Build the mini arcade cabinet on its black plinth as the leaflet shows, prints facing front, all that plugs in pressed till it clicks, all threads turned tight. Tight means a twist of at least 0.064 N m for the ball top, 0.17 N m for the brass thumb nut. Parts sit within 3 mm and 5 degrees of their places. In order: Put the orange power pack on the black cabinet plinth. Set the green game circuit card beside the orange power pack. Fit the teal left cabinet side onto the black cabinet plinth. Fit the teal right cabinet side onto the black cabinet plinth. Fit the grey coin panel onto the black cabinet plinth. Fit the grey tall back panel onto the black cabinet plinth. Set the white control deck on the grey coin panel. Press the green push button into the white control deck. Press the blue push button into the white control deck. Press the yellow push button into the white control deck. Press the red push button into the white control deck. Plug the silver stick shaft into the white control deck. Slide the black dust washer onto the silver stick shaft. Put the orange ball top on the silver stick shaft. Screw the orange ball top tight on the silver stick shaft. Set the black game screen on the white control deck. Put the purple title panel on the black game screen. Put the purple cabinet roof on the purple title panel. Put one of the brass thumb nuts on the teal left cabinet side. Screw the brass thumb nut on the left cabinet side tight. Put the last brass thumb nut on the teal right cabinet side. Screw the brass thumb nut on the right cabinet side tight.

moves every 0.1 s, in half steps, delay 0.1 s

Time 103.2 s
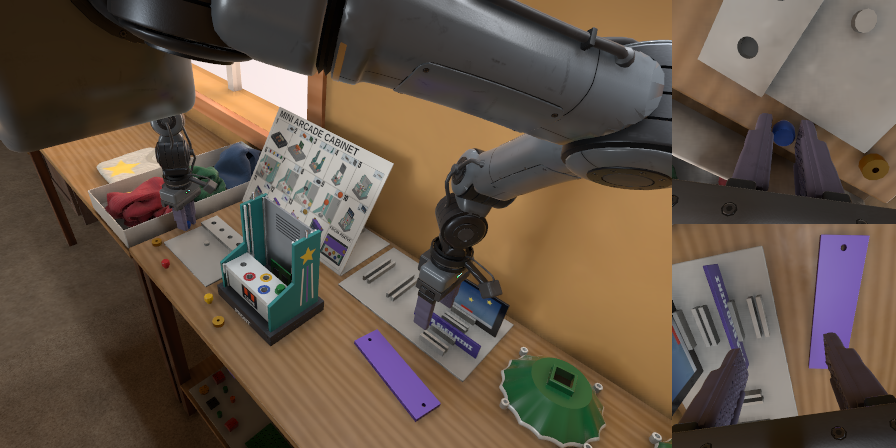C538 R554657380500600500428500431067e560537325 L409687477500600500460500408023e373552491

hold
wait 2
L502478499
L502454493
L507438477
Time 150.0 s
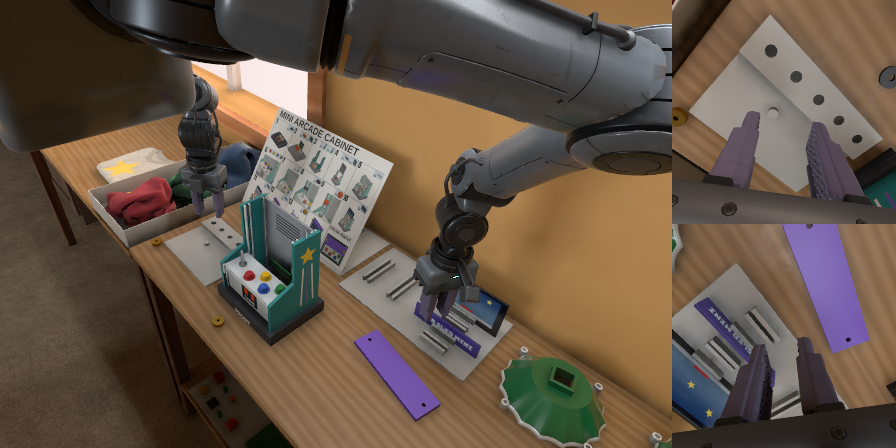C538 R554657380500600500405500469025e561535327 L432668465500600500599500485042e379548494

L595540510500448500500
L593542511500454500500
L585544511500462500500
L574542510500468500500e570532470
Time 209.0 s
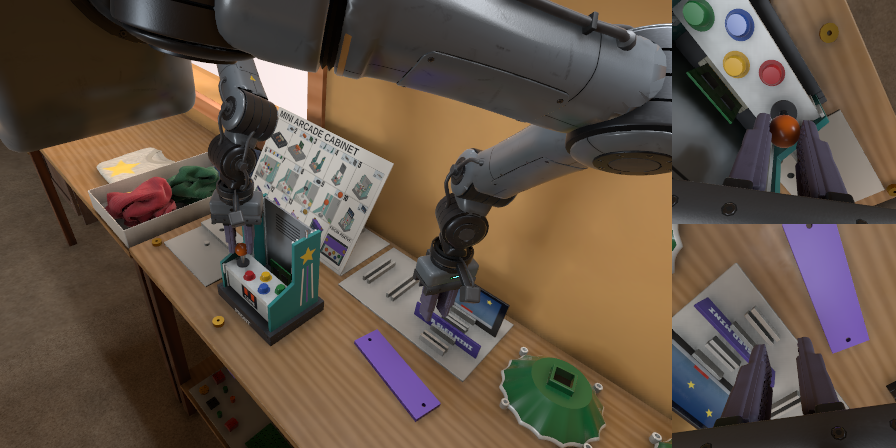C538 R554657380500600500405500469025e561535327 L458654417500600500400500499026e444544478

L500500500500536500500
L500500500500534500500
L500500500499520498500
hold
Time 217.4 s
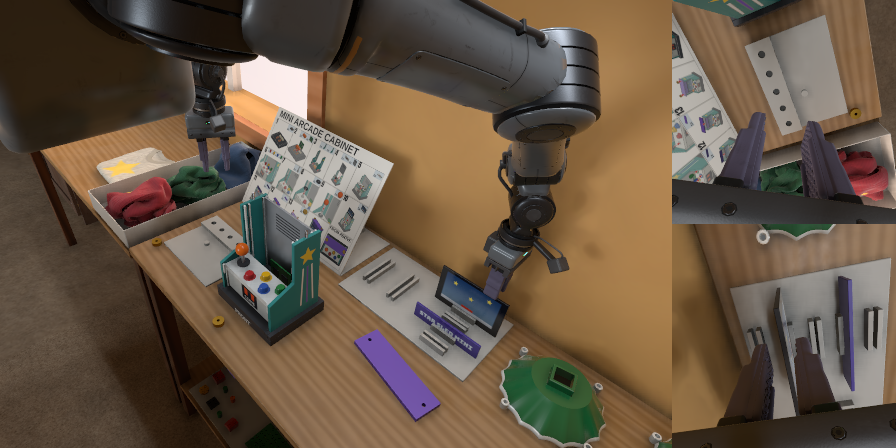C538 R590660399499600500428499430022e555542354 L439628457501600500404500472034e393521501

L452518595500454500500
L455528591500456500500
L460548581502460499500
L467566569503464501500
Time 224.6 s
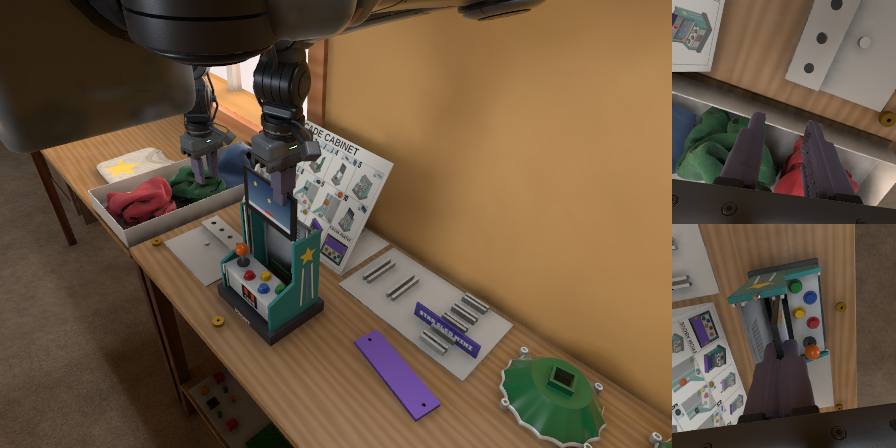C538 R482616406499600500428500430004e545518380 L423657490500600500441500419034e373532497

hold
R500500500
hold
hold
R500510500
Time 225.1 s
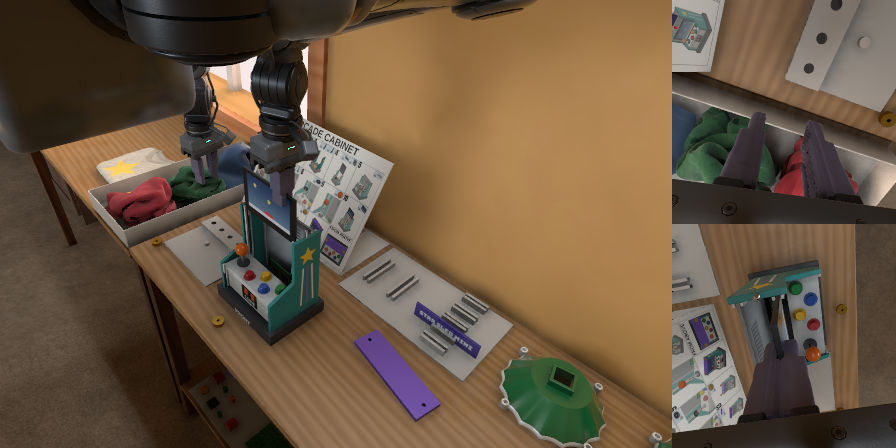C538 R482616406500600499428500430004e544518382 L423657490500600500441500419034e373532497

R500526500
R500540500
R500550500
R500558500e491534505
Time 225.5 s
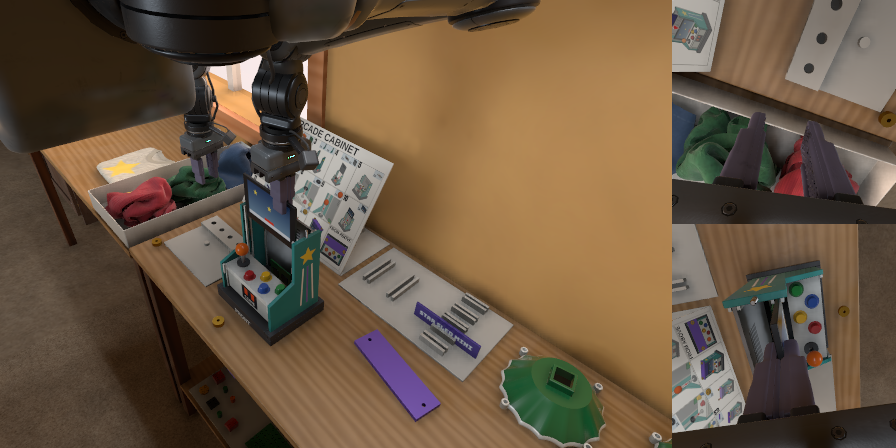C538 R482621406500600499428499430004e543522382 L423657490500600500441500419034e373532497

R500560500
R500560500
R500558500
R500556500
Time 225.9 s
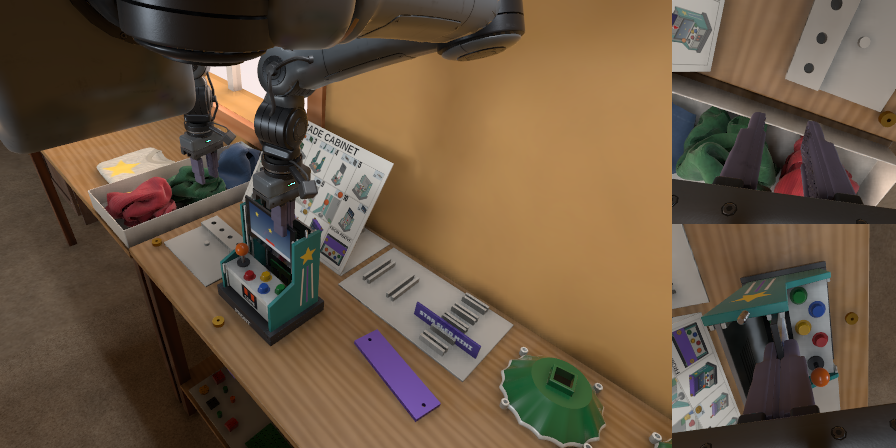C538 R482635406500600499428499430004e541531382 L423657490500600500441500419034e373532497

R500552500
R500544500
R500532500e490516503
R500518500
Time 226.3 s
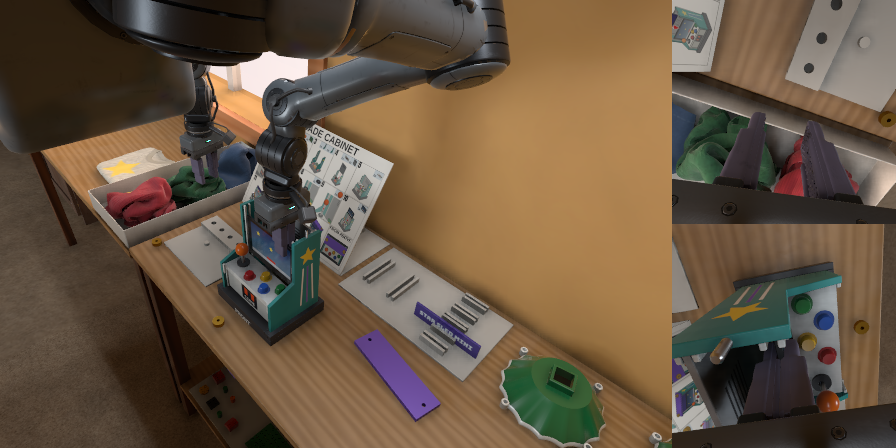C538 R482646406500600499428499430004e540539382 L423657490500600500441500419034e373532497

hold
hold
R499502498500500500510
R499502498500500500509
hold
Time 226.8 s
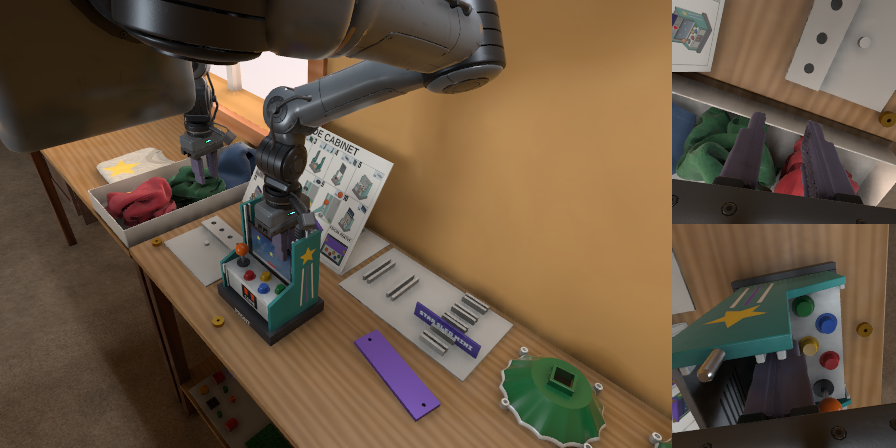C538 R482649406500600499428500430004e539539382 L423657490500600500441500419034e373532497

hold
R500500500
hold
hold
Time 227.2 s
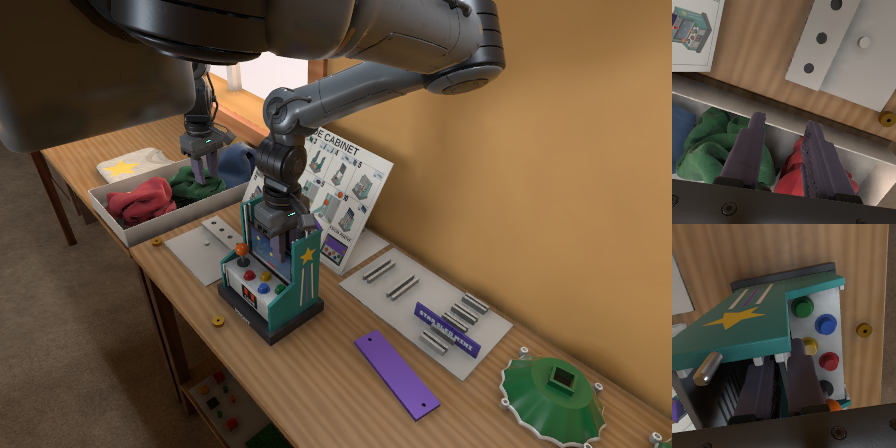C538 R482649406500600499428499430013e539540382 L423657490500600500441500419034e373532497

hold
R500468500500500500509
R500434500
R506412500
R516402497e522432491
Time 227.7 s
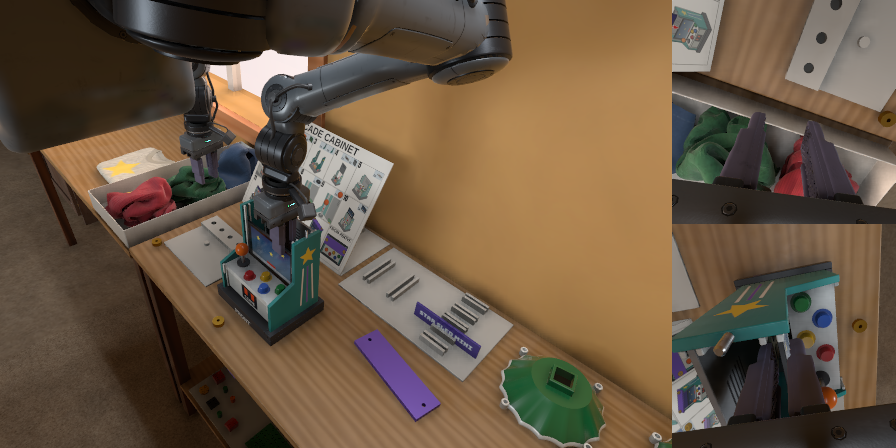C538 R482644406500600499428500430013e540535382 L423657490500600500441500419034e373532497

R543414491e535428470
R572438484
R594478479500500500500
R602516477
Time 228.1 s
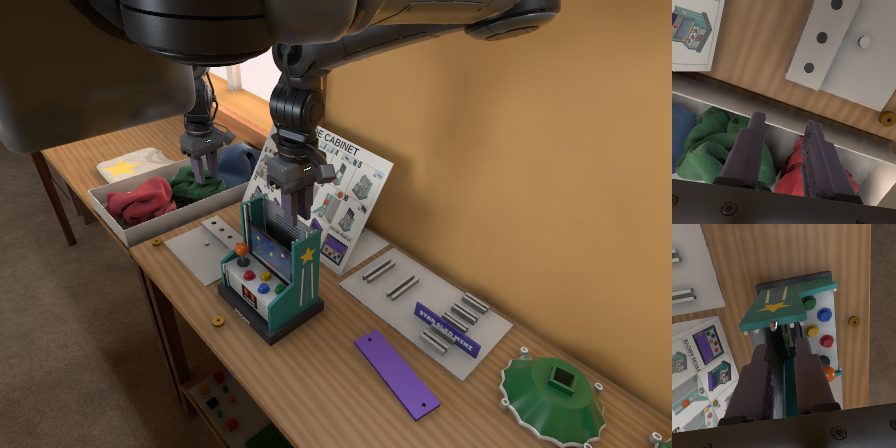C538 R491623404500600499428500430022e549521375 L423657490500600500441500419034e372532497

R604538476
R604544476e531506423
R602546477e525502432
R602546479
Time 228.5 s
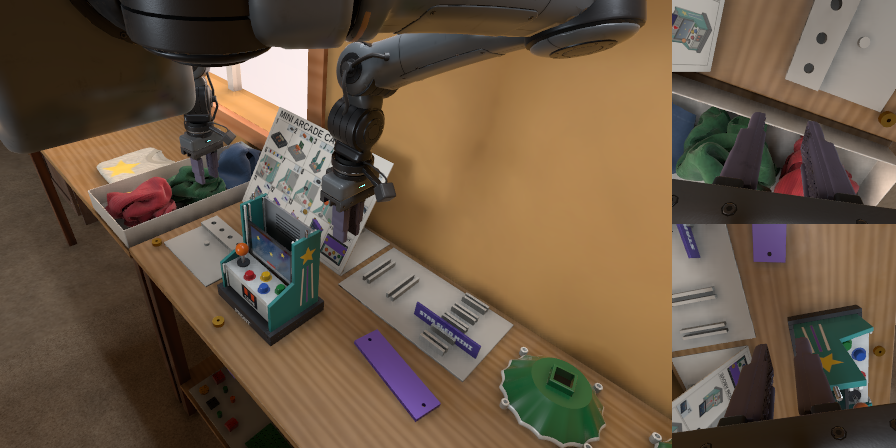C538 R514630399500600499428499430022e558521356 L423657490500600500441500419034e372532497

R602546479
R602544477e511528436
R602544477e507534441
R602546477e502538451
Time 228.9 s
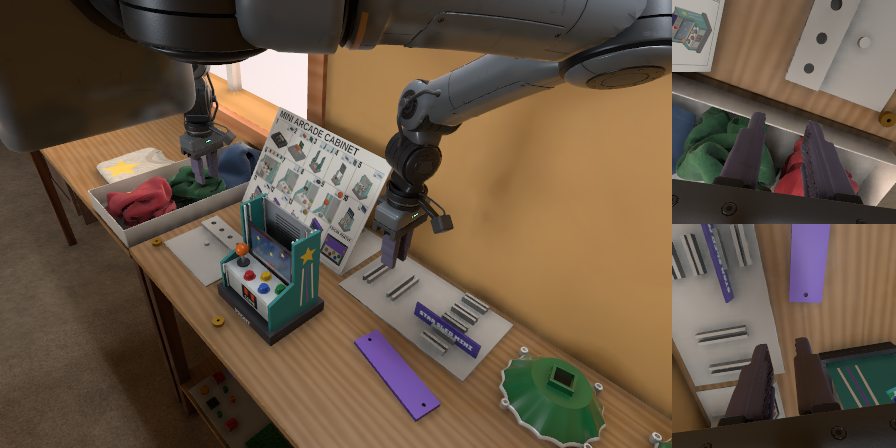C538 R537640394500600499428499430022e561525342 L423657490500600500441500419034e373532497

R600546479
R598550478
R592560480502502499500
R581572483
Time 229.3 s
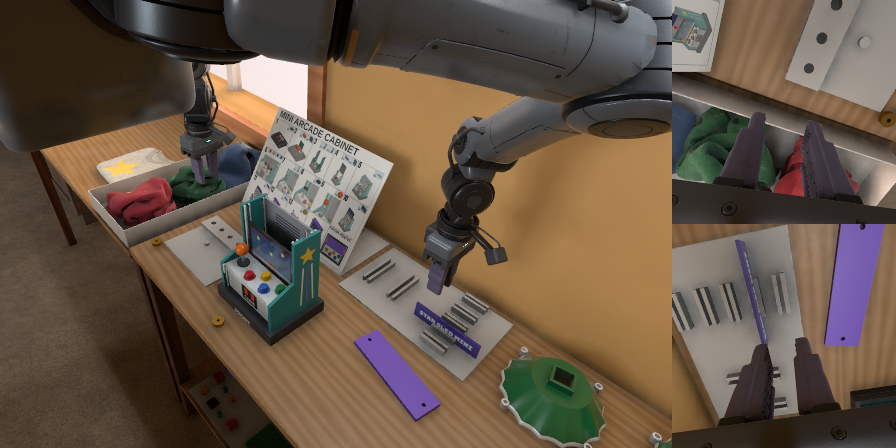C538 R557649390500600499428499430022e561531335 L423657490500600500441500419034e373532497

R560580485500500500500
R541584491
R522572495
R506554498
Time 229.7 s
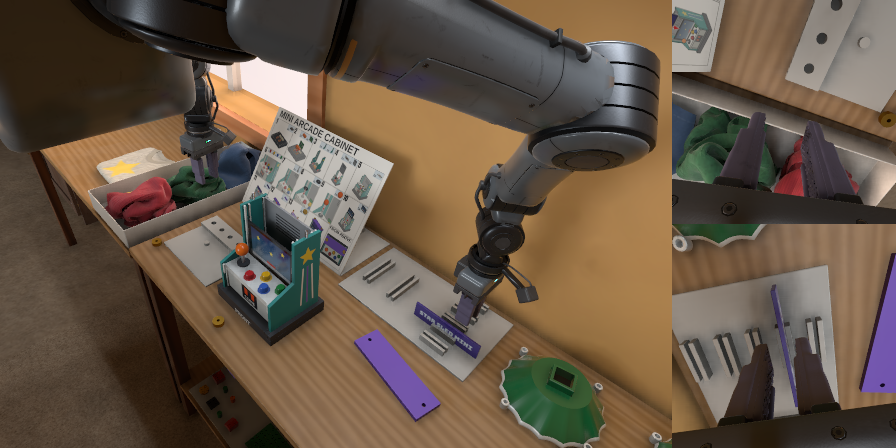C538 R574668386499600500428499431022e558543340 L423657490500600501441500419034e373532497

R501528502
R499508503
hold
hold
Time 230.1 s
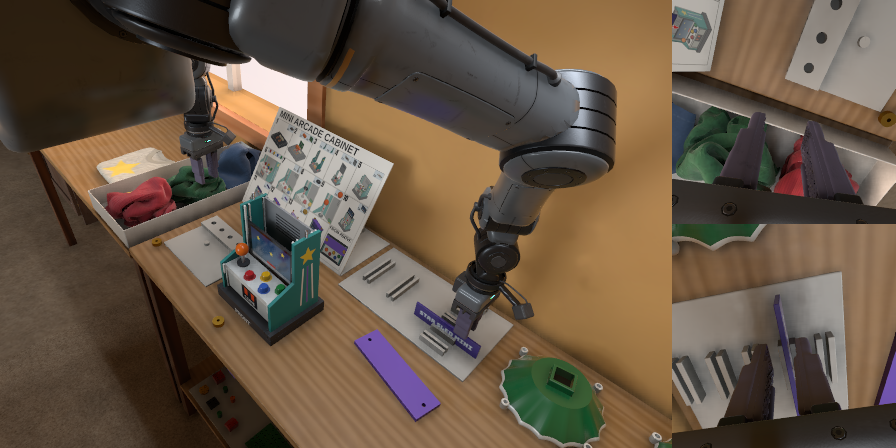C538 R575675386499600500428499431022e555548343 L423657490500600501441500419034e373532497

R499516498e495506512
R499532498
R496536499
R497530499
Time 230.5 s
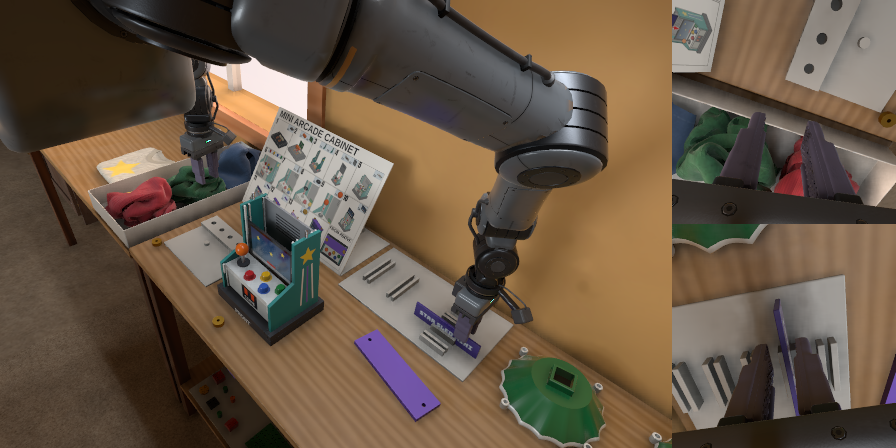C538 R575679386500600500428500431022e554550345 L423657490500600500441500419034e373532497

R500516500
hold
hold
R500500500502500499478
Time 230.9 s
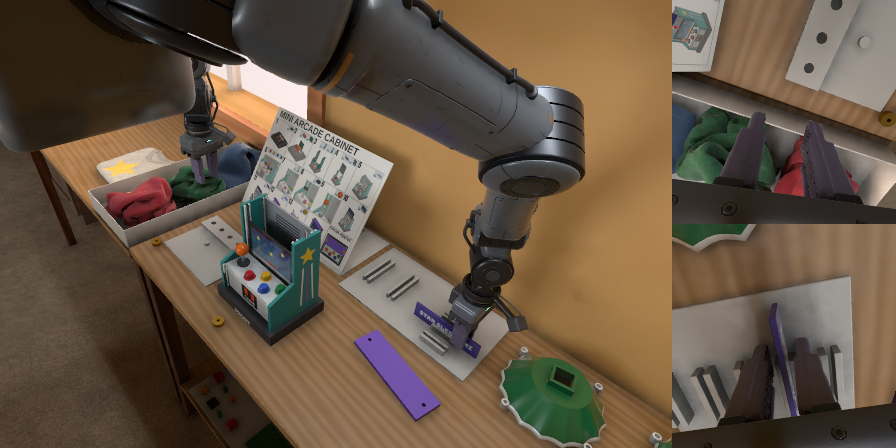C538 R575683385500600500428499431022e552553346 L423657490500600500441500419034e373532497

R500500500
hold
hold
hold
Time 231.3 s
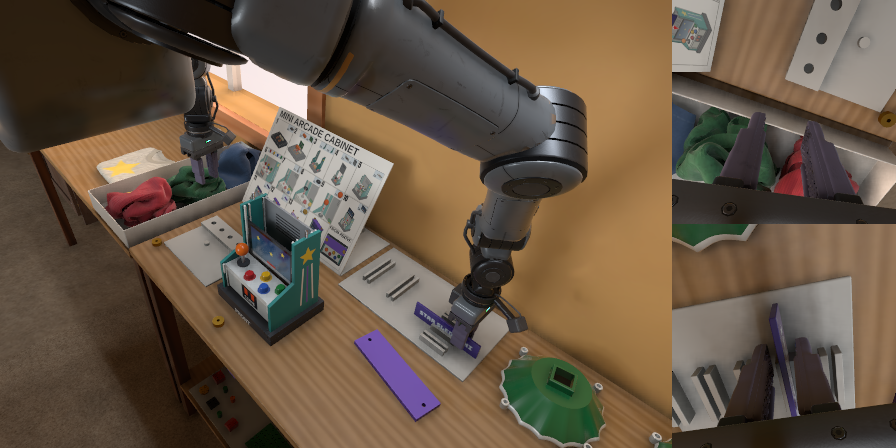C538 R575683385500600501428500431016e552553346 L423657490500600500441500419034e373532497

hold
hold
hold
R500476500
R499450503
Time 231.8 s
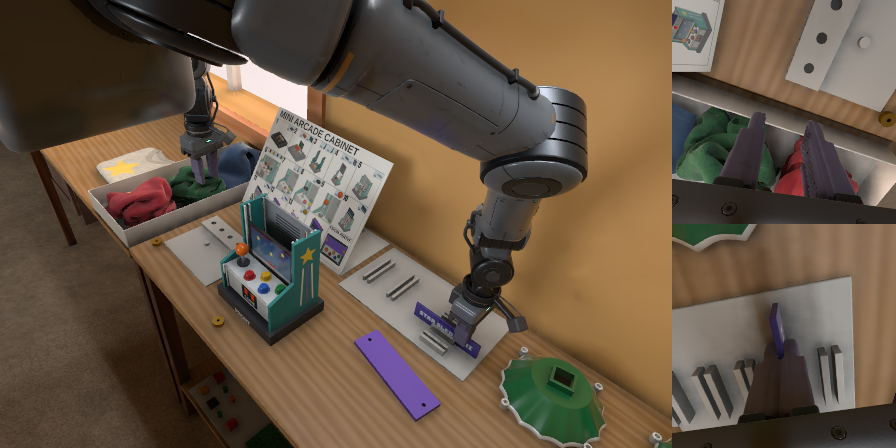C538 R575683385500600501428500431004e552553346 L423657490500600500441500419034e373532497

R490430507
R470418518e525452467
R449420533e518460476
R434428544
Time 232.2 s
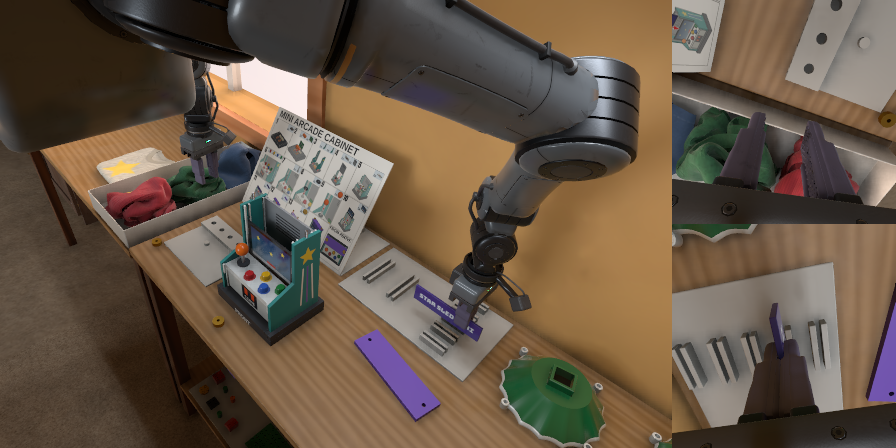C538 R571668387500600501428501431004e558543339 L423657490500600500441500419034e373532497

R422438554501500502500
R419444555
R416448553501500502500
R416448553e497482539
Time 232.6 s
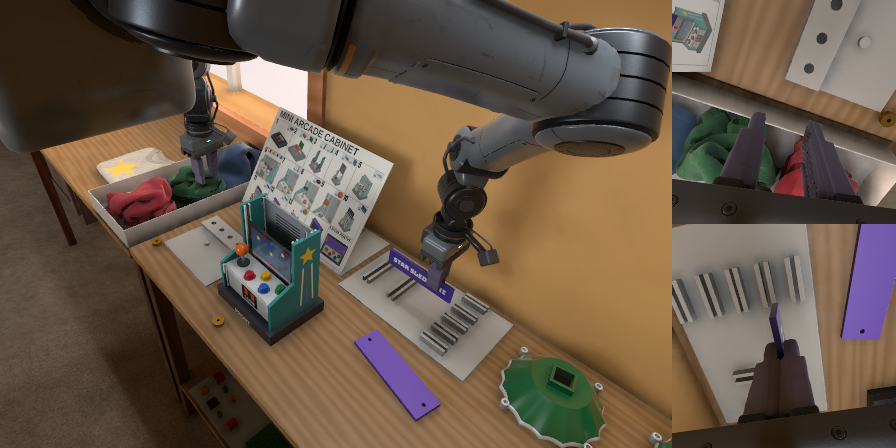C538 R555654398500600501428501431004e559537340 L423657490500600500441500419034e373532497

R412450546501500502500e496482541
R409448539e495486537
R406448529501500502500e494490533
R404446522501498504500e492486536
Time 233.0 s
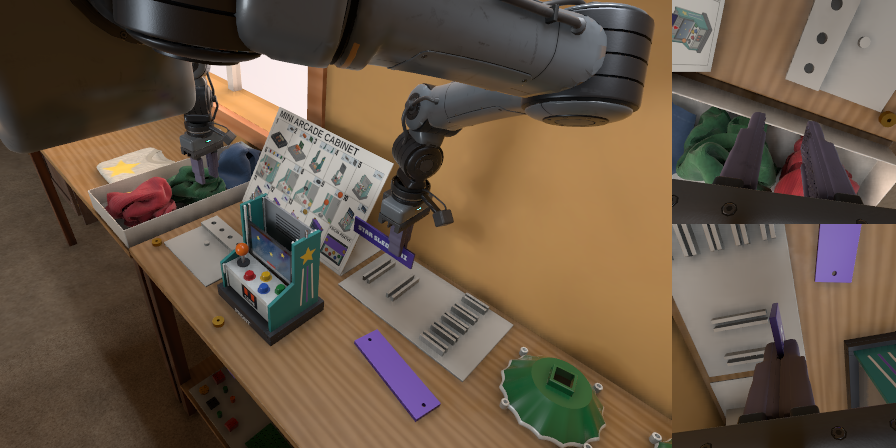C538 R536642409499600502428501431004e558534348 L423657490500600500441500419034e373532497

R402448509e492476540
R402448501501500502500e492474540
R400448495
R400450489501500502500
